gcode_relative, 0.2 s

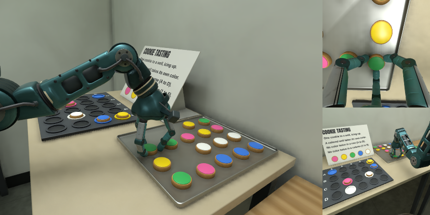R 447 -162 20, 0 0 -100, -79 61 0, 40, tips 0 -29 152, 25 14 152, -24 14 152. Base. Camera 140 -502 296, 67 66 -33, 72 -70 5

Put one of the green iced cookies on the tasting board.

G91 G1 X-0.1 Y0.0 Z7.5 A0.0 B0.0 C0.0 S25.1
